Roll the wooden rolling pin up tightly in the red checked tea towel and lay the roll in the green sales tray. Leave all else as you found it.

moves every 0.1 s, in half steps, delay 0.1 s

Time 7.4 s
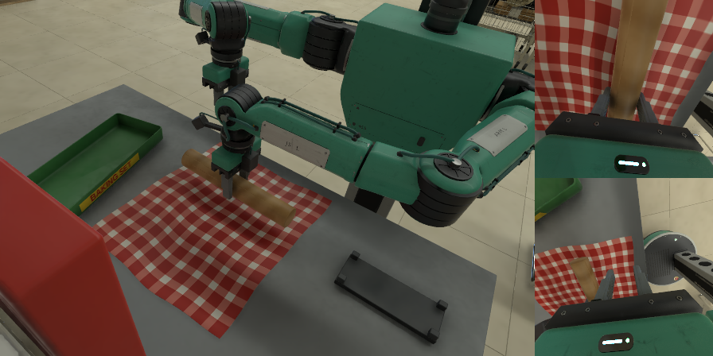C542 R487616435500600500558500582035e459580520 L497641392500600500558500582046e580588348

L503526500500502500500
L503512500
hold
hold
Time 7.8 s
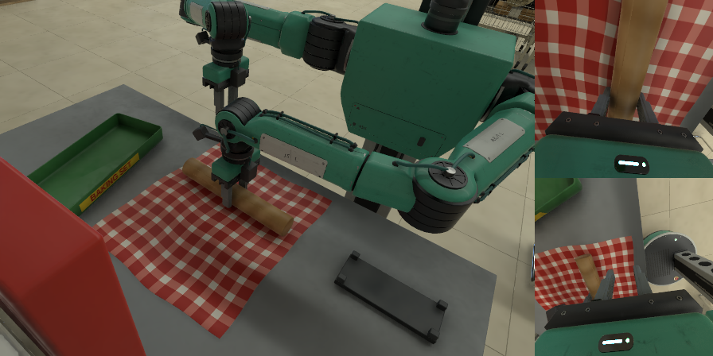C542 R487616435500600500558500582035e459580520 L497647391500600500558500581046e581592348

L503496500
hold
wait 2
L503498500500500500518
hold
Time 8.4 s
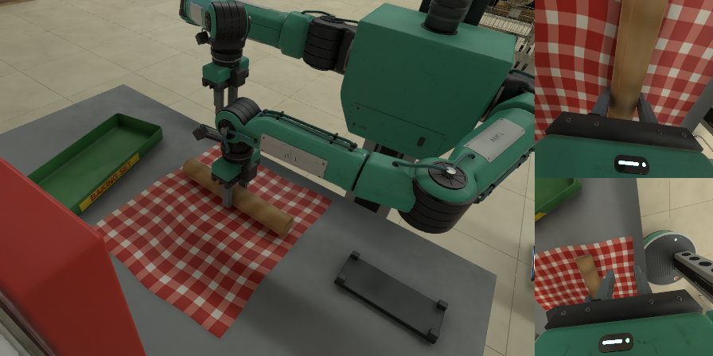C542 R487616435500600500558500582035e459581520 L497647391500600500559500581046e581592348

hold
hold
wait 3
R506506497 L501482501
R510518496 L503462500
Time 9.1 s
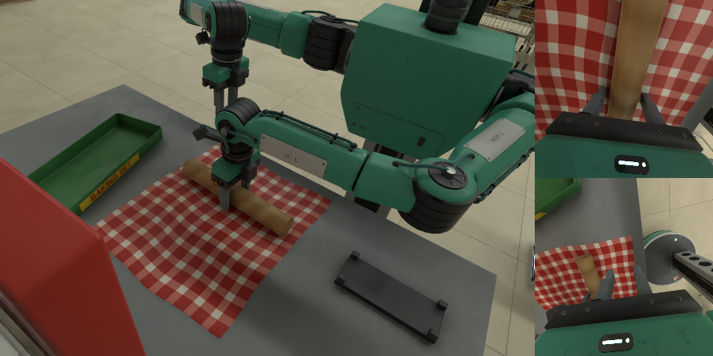C542 R487616434500600500558500582035e459581520 L497646391500600500559500581064e581592348

R512528495 L508440500
R513534493 L518426505
R514540492503502500500 L546442514
R516544491 L581472523501498499500e535492462
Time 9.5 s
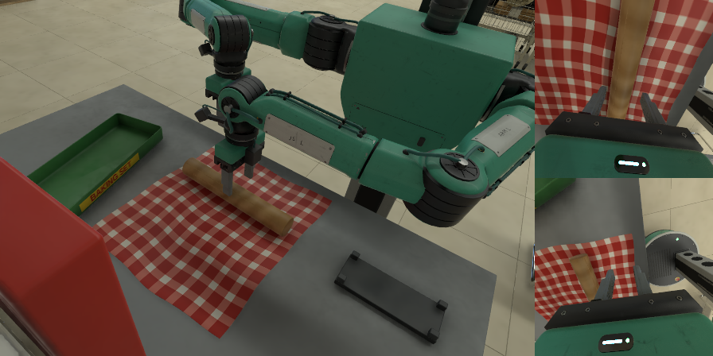C542 R489623433500600500558500581035e458581519 L499633392500600500559500581064e581586347

R519546488 L601492526e547504454
R519548491500500500500 L606498529501500499500e547508456
R517544492 L602502531503500497500e542510463
R514538492 L598508529
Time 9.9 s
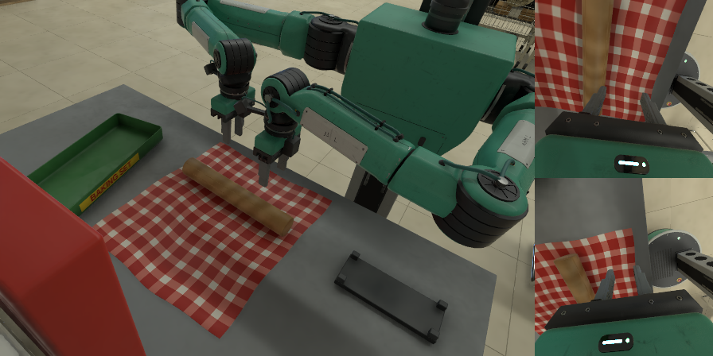C542 R492634431501600502558498581035e457582515 L520632398500600501558499581064e590586338

R512532492500500500500 L571526521
R510526493 L541548511
R507520496 L518552505
R506514497 L507538502
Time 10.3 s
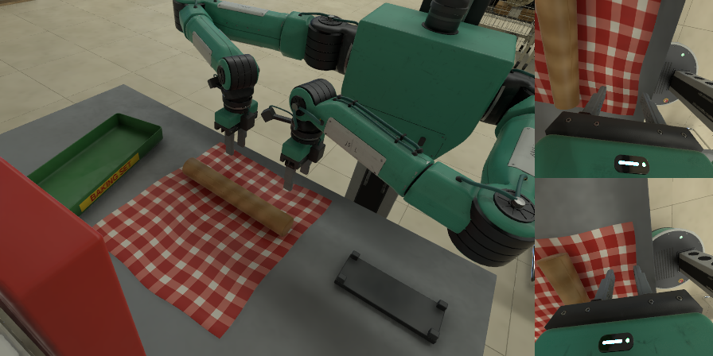C542 R494641429501600502558498581035e455584512 L533639401501600502558498582064e597590333

R506506500 L504520502
R504500499500500500500 L503506500
R503498500
hold
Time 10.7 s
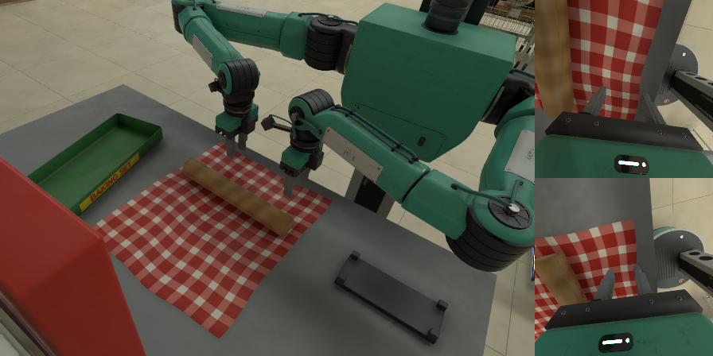C542 R495643429501600502558498581035e455584510 L533643401501600502558498582064e598593333

L501500501500500500471
R503510500 L503512503
R503524500 L504526502500502500500
R501528501 L503528500
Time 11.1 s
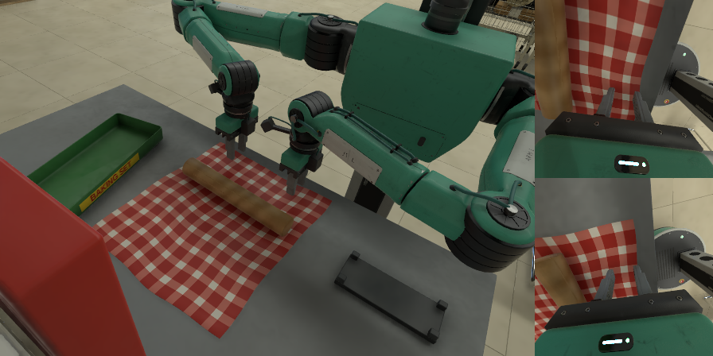C542 R495645429501600502558498581035e455584510 L533645401501600502558498581035e597594333

R503522503 L503524500
R504514502 L503516500500500500500
R503508500 L504512502
R503508500 L503510500
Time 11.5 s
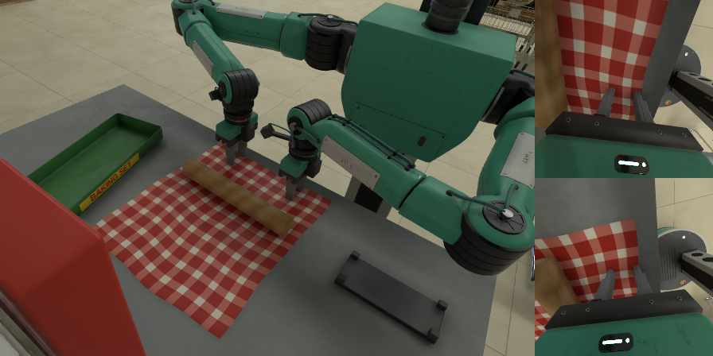C542 R495649429501600502558498581035e455585510 L533648401501600501558498581035e598596333

R503506500 L503506500
R501504501
R501502501 L503504500
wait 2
R503502500501500499494 L503504500501500499494
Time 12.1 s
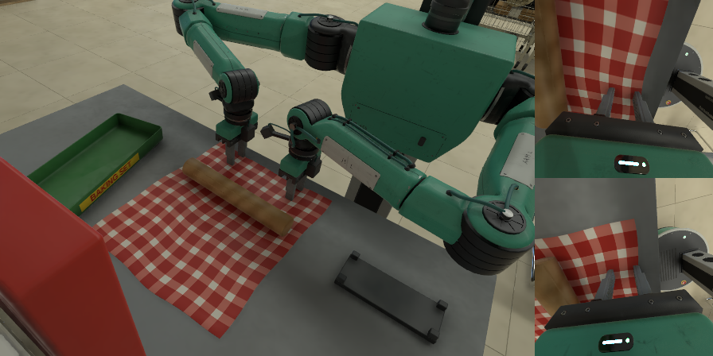C542 R495649429501600501558499581035e455586511 L533648401501600501558498581035e598597333

hold
R503502503501500499494 L504504502501500499494
L504504502501500499494
R503502503501500499494 L504502502501500499494
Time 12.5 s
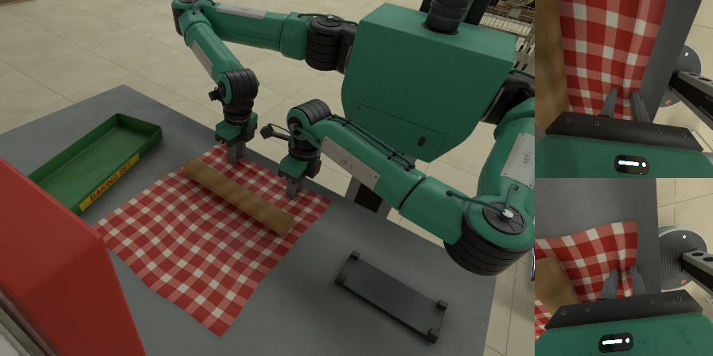C542 R494649429501600501558498581024e455586511 L533648401501600502558498581027e598597333

L504504502501500499494
R503502503503500500494 L504504502501500499494
L503504503500500500494
R504502502500500500496 L503504503500500500495
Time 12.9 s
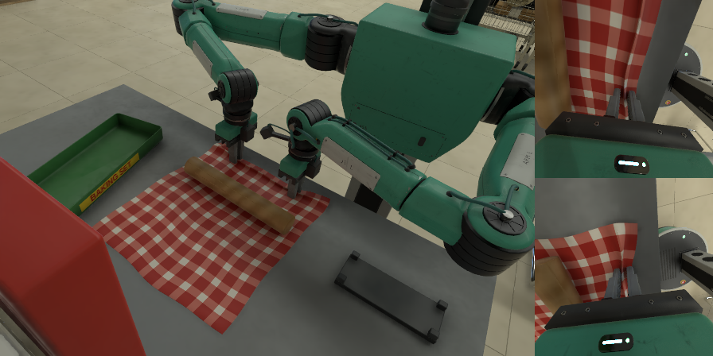C542 R494649429501600502558498581012e455586510 L533648401501600502558498581015e598597333

L506502503501500499496
R503502503501500499497
L504504502500500500497
hold
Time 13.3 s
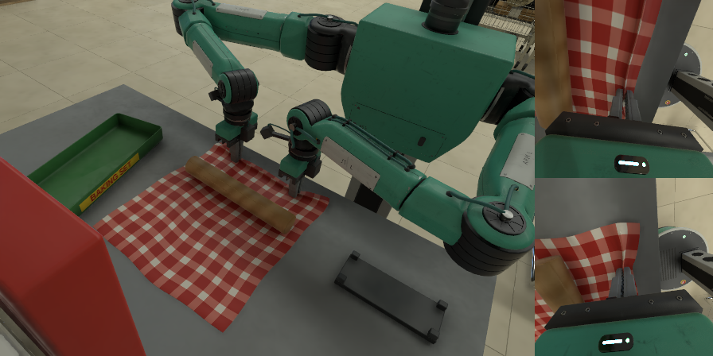C542 R495649429501600501558498581002e455586511 L533648401501600502558498581007e598597333

hold
R501502501500500500497
L503504500501500499497
hold
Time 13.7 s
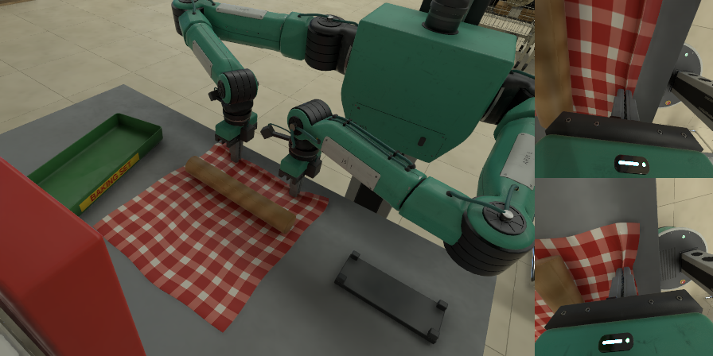C542 R495649429502600501558498581002e455586511 L533648401501600502558498581003e598597333

R503502503501500501504
L504504502499500499504
hold
hold
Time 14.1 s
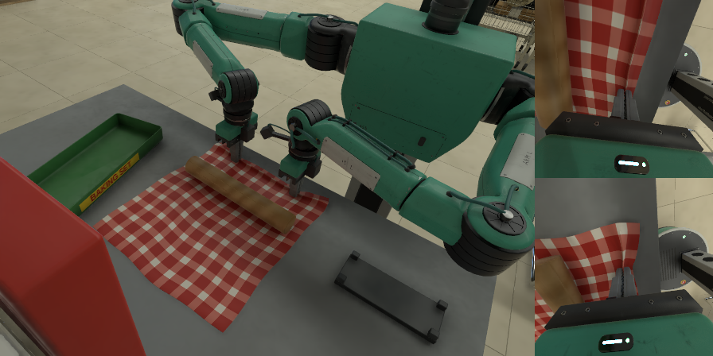C542 R495649429501600501558498581002e455586511 L533648401501600502558498581003e598597333

hold
R496482493 L496484493
R489460483 L489462483
R483442472 L483442472
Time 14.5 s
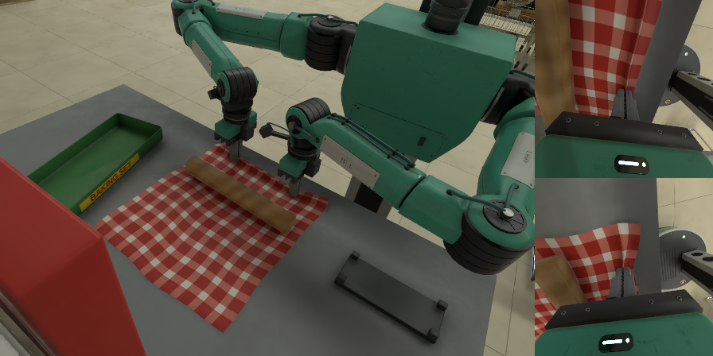C542 R493646428501600502558498581002e455586510 L532646400502600502558498581003e598596333

R479436465 L479434465
R473436457 L472436455
R467442449 L467442449
R461454443 L462454445
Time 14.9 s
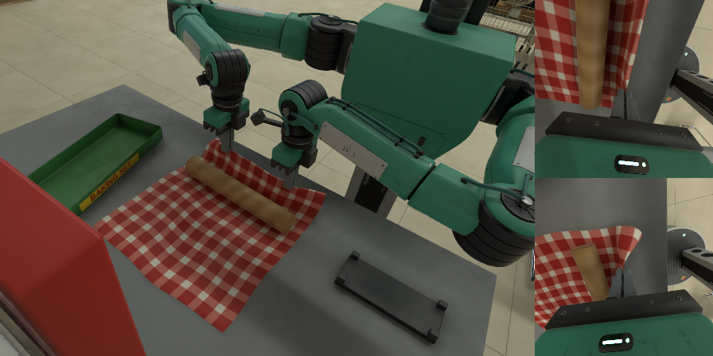C542 R488633419501600502558498581002e453584504 L526633391502600502558497581003e598589332

R461470443 L461470443
R463488442500500500500 L463488442
R465504445e490498454 L465504445
R471518454 L471518454
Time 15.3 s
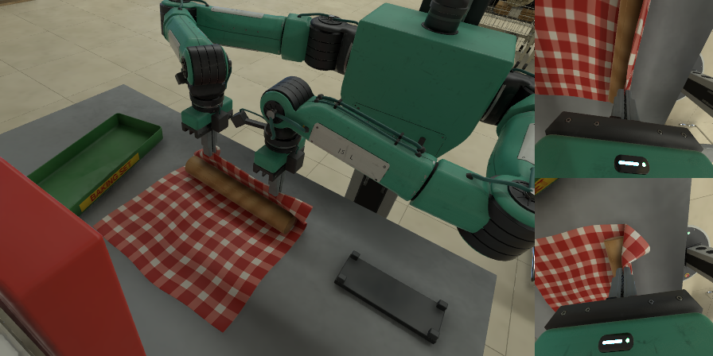C542 R479628406502600503558497581002e450583493 L517628379502600502558497581003e597585332

R476526465 L477528464
R483534475 L483534475
R491536481 L489534483e497512503
R493532487 L493532487
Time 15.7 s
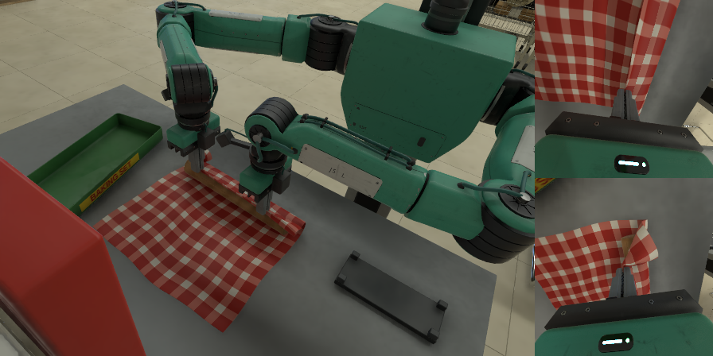C542 R473635399502600503558497581002e450584487 L512635372502600502558497581003e597587333

R495526488 L495526488
R497514494 L497514494501500501500
hold
hold
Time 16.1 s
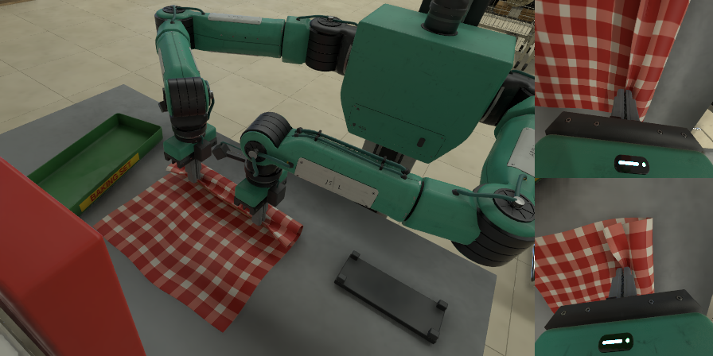C542 R472640397501600502558497581002e449586485 L510640369502600502558497581003e597590333

hold
R501498499500500500514 L500498497500500500514
R499496496 L497496494
R497494494 L497492494
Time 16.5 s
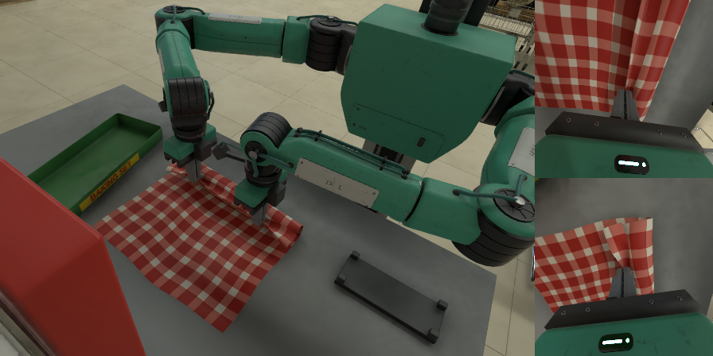C542 R472640397502600502558497581002e449586485 L510639369502600502558497581003e597590333

R497488494 L499486496
R499474496 L499472496
R503462497 L503458494
R520456501 L517444492
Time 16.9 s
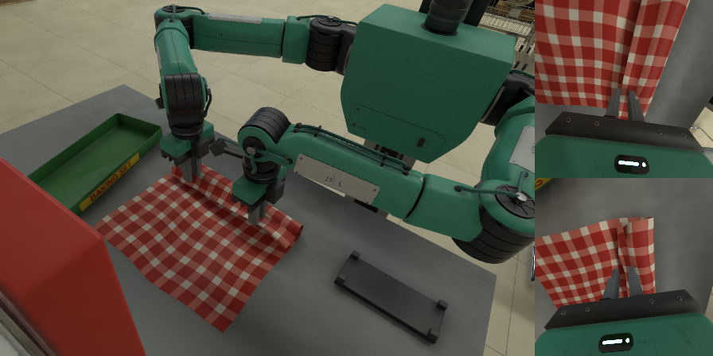C542 R471636396502600502558497581016e449586484 L509635368502600502558497581017e596588333

R541460506 L536438486
R563478509e498488489 L563444474
R577498513 L585454465
R584508514 L593460460e581484455
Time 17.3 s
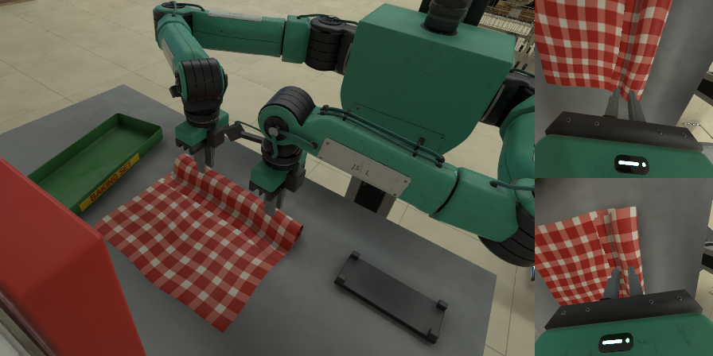C542 R481630397501600502558498581016e449583482 L519623363501600502558498581017e603583329

R583508516 L595462461e586478458
R574508516 L592460464e588454465
R566506512 L588462465e587456471
R549504509 L578468469e577478477
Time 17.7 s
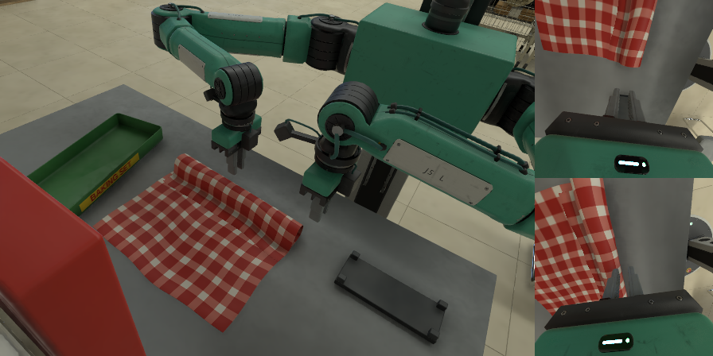C542 R497632400501600502558498581016e449583477 L539615355501600502558498581017e622576319

R535502506 L566474474
R520500504 L549480482
L533486488
L517492495
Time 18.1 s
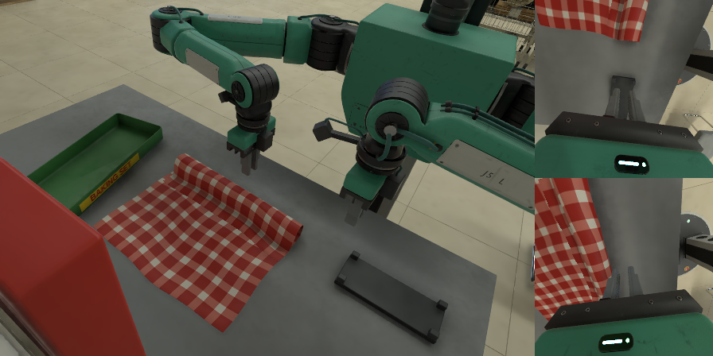C542 R504633401502600502558497581016e449584474 L551610349501600502558498581017e636573315

hold
hold
L503500500
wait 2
R504514504497500503526 L503498500500500500540
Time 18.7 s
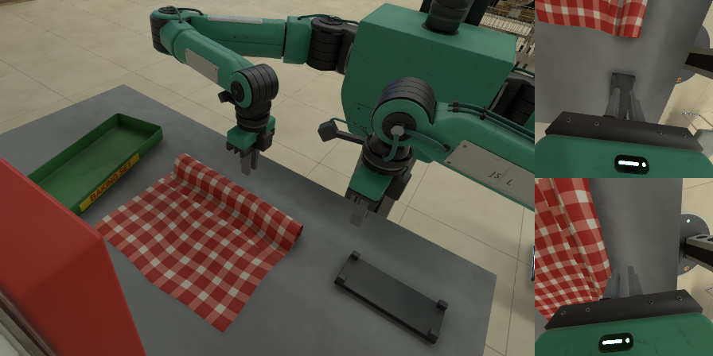C542 R504633401502600502558497581016e449584474 L552609349502600502558497581017e638572315

R505530506496500504500 L503498500500500500540
R500532500 L501498501500500500540
R493526490 L501498501500500500530
R483506472
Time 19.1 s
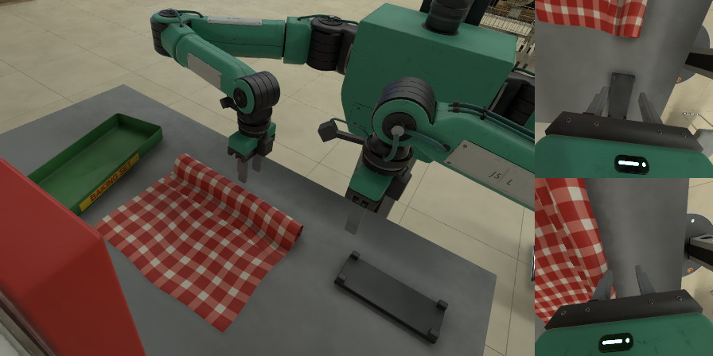C542 R504638401500600500558500581042e449586475 L552609349502600502558497581065e638572315

R472486455
R467484446
R465492448 L503500500
R467500449
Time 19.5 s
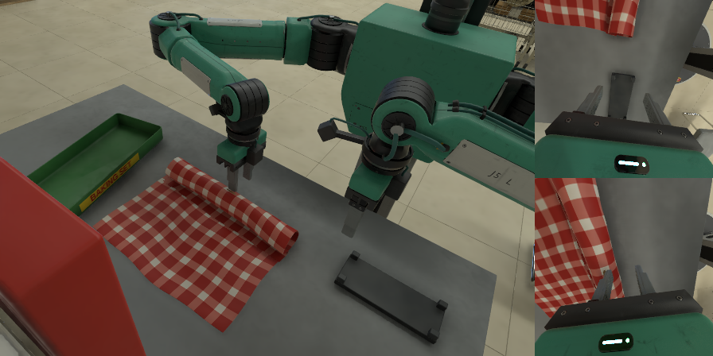C542 R498637393500600500558500581042e449586470 L552609349502600502558497581076e637572315

R465506448
R464514446e504502466
R465518448e504498466
R468506451e506500465
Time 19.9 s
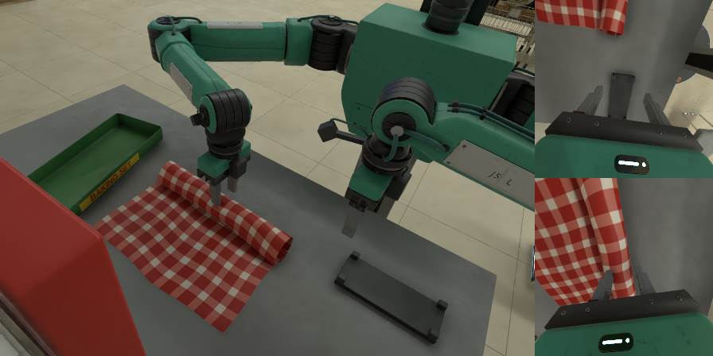C542 R489638381500600500559500581042e450586464 L552610349502600502558497581076e637572315

R469488452
R468486451
R469492452
R468496451
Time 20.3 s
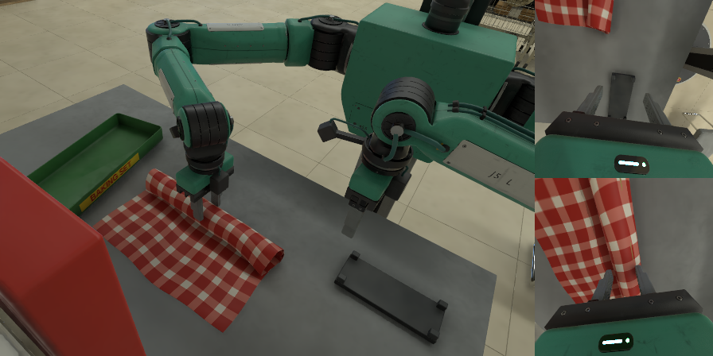C542 R481638370500600501558499581042e451586456 L552610349502600502558497581076e637572315

R466502452
R466510452
R468516454
R476502465
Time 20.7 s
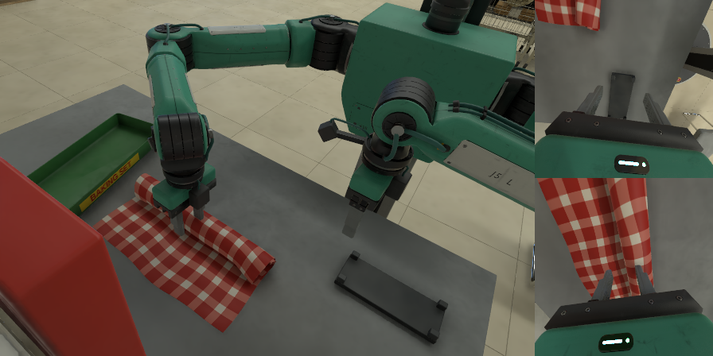C542 R474637359501600501558499581043e453586448 L552609349502600502558497581076e637572315

R487486480
R509468513
R534460545
R548472567
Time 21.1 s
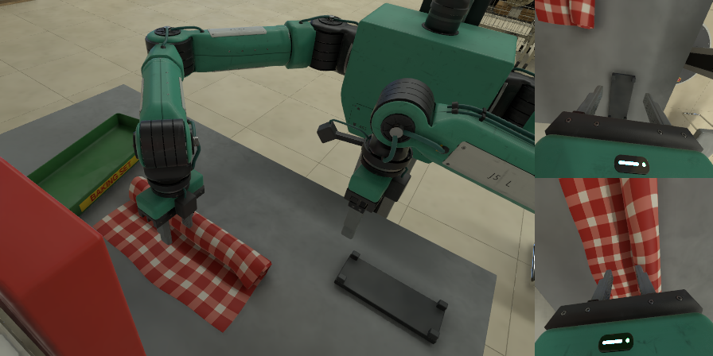C542 R471635355500600501558499581042e454585445 L552610348502600502558497581076e637572315

R554488576
R551502573e488496546
R543510561
R526508536
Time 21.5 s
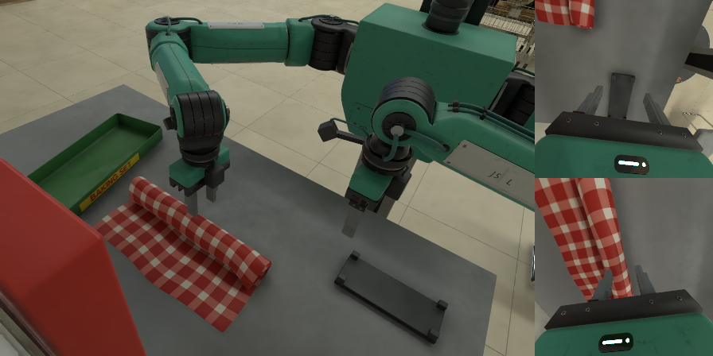C542 R482632370500600500558501581042e451584456 L552610349502600502558497581076e638572315

R511502515
hold
R503498500
R503500500
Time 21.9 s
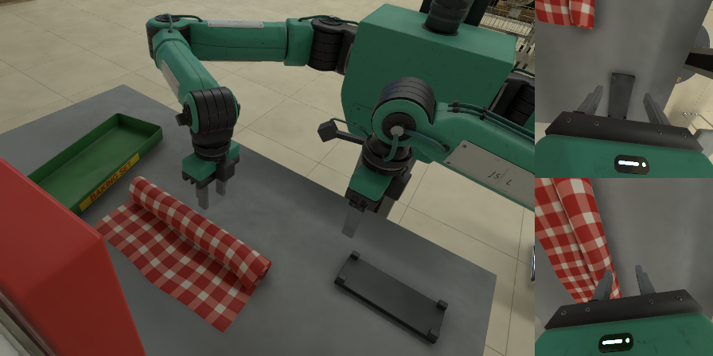C542 R485633375500600500558500581042e451584460 L552609349502600502558497581076e637572315

R508512506
R511526512
R505532506
R496526493
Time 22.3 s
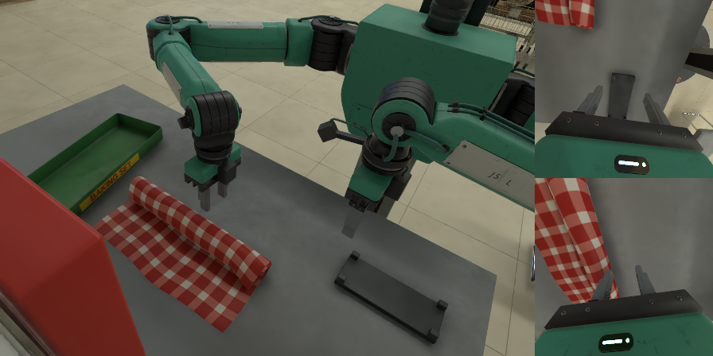C542 R486636376500600500558500581042e450585460 L552610349502600502558497581076e637572315

R484506471
R472486455
R465484448
R464492446
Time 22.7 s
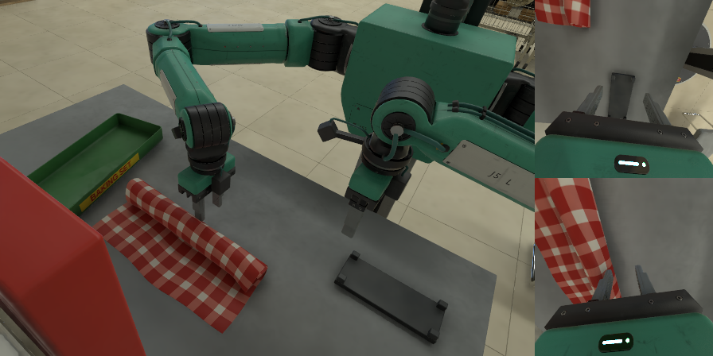C542 R482638371500600500558500581042e451586457 L552609349502600502558497581076e637572315

R465500448
R466504449
R466514449
R465518451
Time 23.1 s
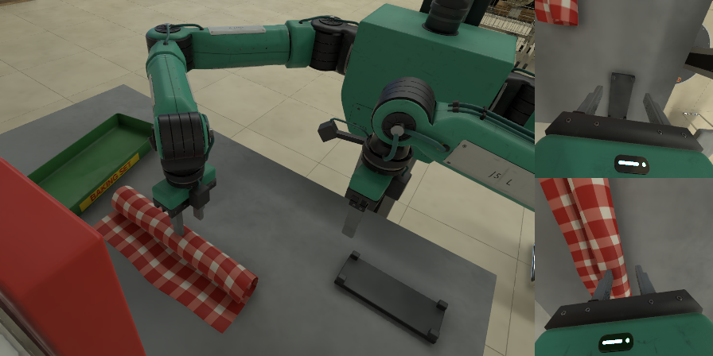C542 R474637359500600500558500581042e453586448 L552609349502600502558497581076e637572315

R466510452
R468494451
R468486451
R466494452
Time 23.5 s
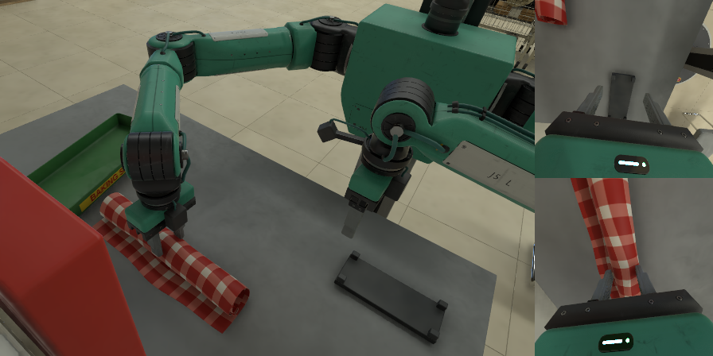C542 R466638348500600501558499581043e457586439 L552610349502600502558497581076e637572315

R465500451
R466506449
R466514449
R468516454
